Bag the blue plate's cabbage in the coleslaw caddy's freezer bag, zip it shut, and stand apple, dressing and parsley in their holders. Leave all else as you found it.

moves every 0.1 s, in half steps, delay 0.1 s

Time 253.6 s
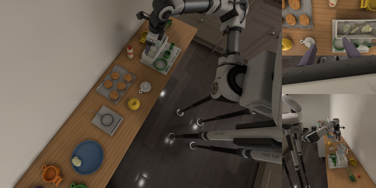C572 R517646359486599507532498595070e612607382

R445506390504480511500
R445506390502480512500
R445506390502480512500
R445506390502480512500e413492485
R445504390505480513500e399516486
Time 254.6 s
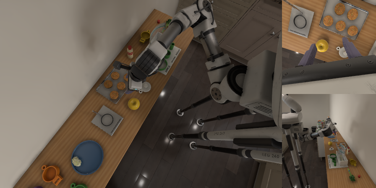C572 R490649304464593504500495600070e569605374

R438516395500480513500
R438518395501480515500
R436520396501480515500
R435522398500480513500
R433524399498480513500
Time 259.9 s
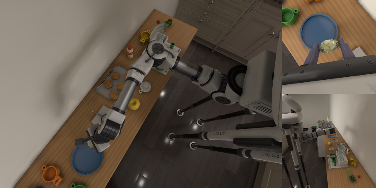C572 R448672241446581477449491586052e523621333

R576480602503524486500
R572478604503522486500
R570478604503522486500
R568478605503524486500
R566480606503524486500
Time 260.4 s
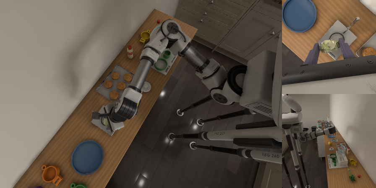C572 R466666267452587489466493594052e536613351

R565478608501524485500
R563478609501524485500
R561478610501524485500
R561478608502524487500
R559476608500524487500
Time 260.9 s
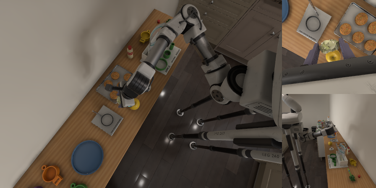C572 R482661293461592499485495599052e555607367

R560476610499524485500
R560478610497522486500
R558478611497522486500
R556476612497522486500
R555476610497524486500
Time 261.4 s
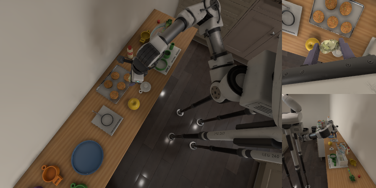C572 R496655321472596504504497600052e579606378

R557476609498524488500
R557478609498522488500
R557476609498522488500
R554478608495522487500
R556476607495524487500
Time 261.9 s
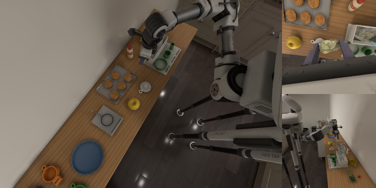C572 R510649348483598506524498597052e600606381

R556476607496524489500
R556476607496522489500
R556480607494522489500
R556486607493522488500
R553496604494522489500
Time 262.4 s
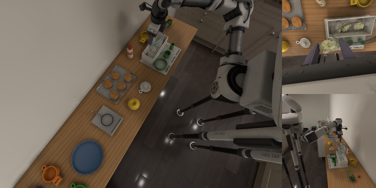C572 R524644375493600503542500591052e615606381

R544518586495518491500
R534544564496514495500
R517570534499508496500
R505588513
R501596502
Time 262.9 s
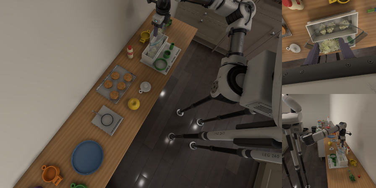C572 R532653392499600500553501585052e622610381

R500596500e508550510
R500582500e505546509
R499566498
R499536498
hold
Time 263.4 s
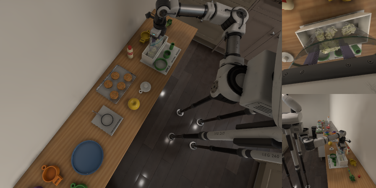C572 R532674392500600500553500585052e623621383

hold
hold
hold
R500500500500500500513
hold
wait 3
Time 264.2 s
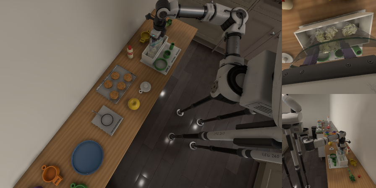C572 R532674392499600500553500585062e623622384

hold
hold
hold
hold
R500476500
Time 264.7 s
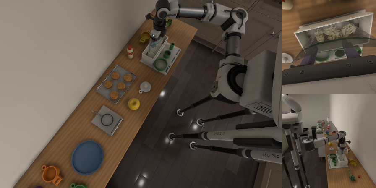C572 R532674392499600500553500585065e623622384

R500450500
R500424500
R500416500
R498410501500498500500
R497414499501494502500
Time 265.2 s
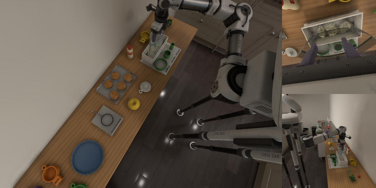C572 R532659392499600500553500585065e623615382

R496428495504484505500
R495448493506474511500
R490470491506464515500
R488486490507456519500
R486498486507452519500
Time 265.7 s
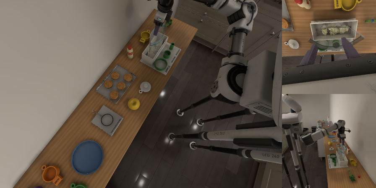C572 R531645390491600503535501594065e623610381

R486504486506450521500
R486506484501450521500
R486506484499450522500
R487506483499452522500
R489508481497452522500
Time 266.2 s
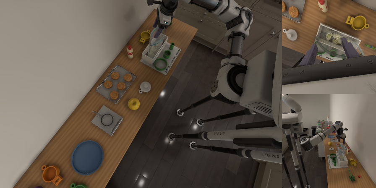C572 R527646386473596498492500600065e628620382

R489506481495450521500
R487506481493450522500
R489506481492450520500
R490506478490452519500
R490504478487452517500
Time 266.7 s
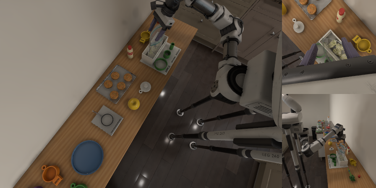C572 R524647382461589478451500587065e629634383

R490506478487452517500
R492506479487450516500
R494504479486454514500
R496502482487462511500
R498502488490472508500
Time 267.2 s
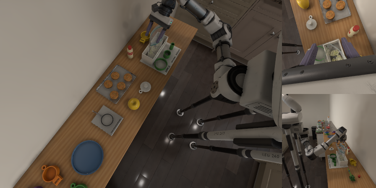C572 R522648376464580452421500561065e622645384

R498502494
hold
R500500500500500500500
hold
R500500500
R500514500
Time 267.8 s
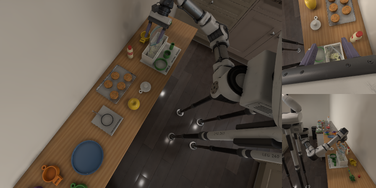C572 R522649375466577446415500553065e619647385

R500540500
R500560500500500500460
R500564500500500500460
R500548500500500500460
R500524500
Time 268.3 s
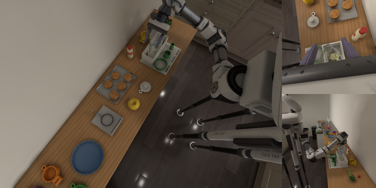C572 R522660375466577446415500553065e621653383

R500506500502500499460
R500500500502500499490
R500500500500500500490
R500500500500500500490
R500500500500500500490
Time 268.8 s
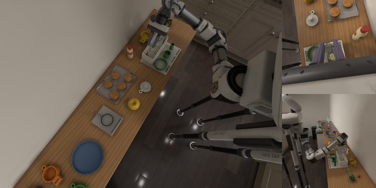C572 R522662375466578447415500553031e621655383

R500498500500500500490
R500498500500500500490
R500500500500500500490
R499500498500500500493
R500500500500500500491
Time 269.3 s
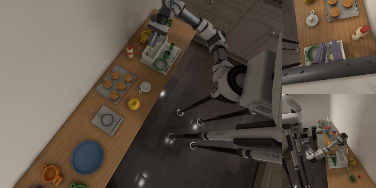C572 R522661375466578447415500553025e621655383

R500500500500500500490
R500500500500500500490
R500500500500500500490
R500500500500500500490
R500500500500500500492
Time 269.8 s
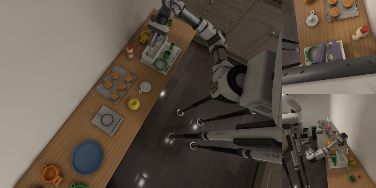C572 R522661375466578447415500553017e621655383

R500500500500500500492
R500500500500500500492
R500500500500500500495
hold
hold
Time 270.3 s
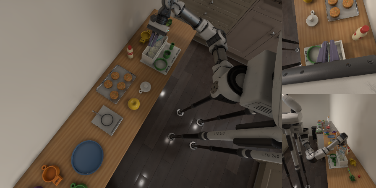C572 R522661375466578447415500553007e621655383

hold
hold
R500500500500500500526
hold
hold
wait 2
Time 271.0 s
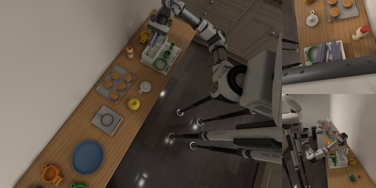C572 R522661375466578447415500553022e621655383

hold
R505500509
R516500526
R520500531500500500472
R512500521
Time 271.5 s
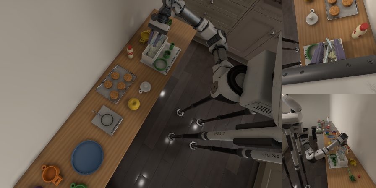C572 R524661378466578447415500553028e622655383

hold
R500500500
hold
hold
R500500500500500500526
hold
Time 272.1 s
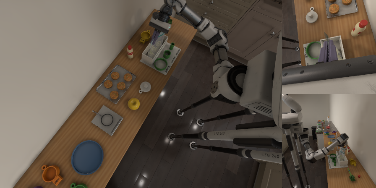C572 R525661380466578447415500553002e622655383

hold
hold
hold
hold
R506500511
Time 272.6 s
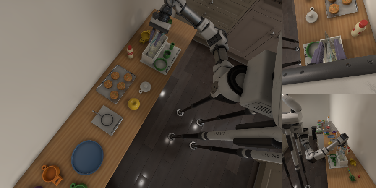C572 R525661380466578447415500553028e622655383

R516500526
R520500531500500500472e513482502
R513500519
hold
hold
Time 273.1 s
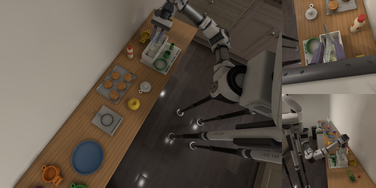C572 R528661384466578447415500553027e624653383

hold
hold
R500500500500500500526
hold
hold
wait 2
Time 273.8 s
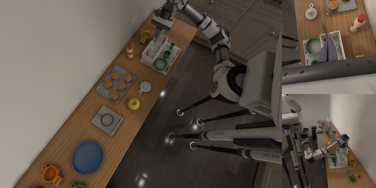C572 R528661384466578447415500553002e624653383

hold
hold
hold
R505500509
R516500526e506490500
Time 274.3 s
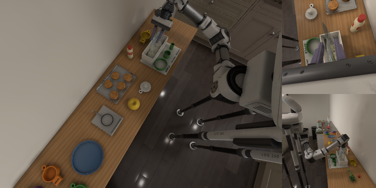C572 R528661384466578447415500553028e624653383

R520500531500500500472e511482500
R512500521
hold
hold
hold
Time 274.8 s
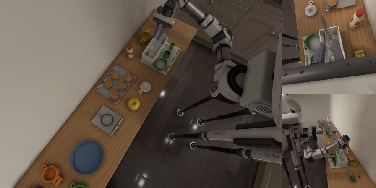C572 R530661389467578447415500553014e626650383

hold
hold
hold
R500500500500500500526
hold
hold
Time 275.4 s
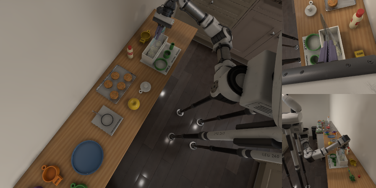C572 R530661389467578447415500553002e626650383

hold
hold
hold
R505500509
R516500526e510490498
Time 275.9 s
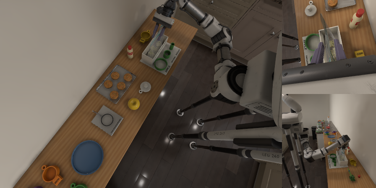C572 R530661389467578447415500553028e626650383

R520500531500500500472e511480500
R513500519
hold
hold
hold
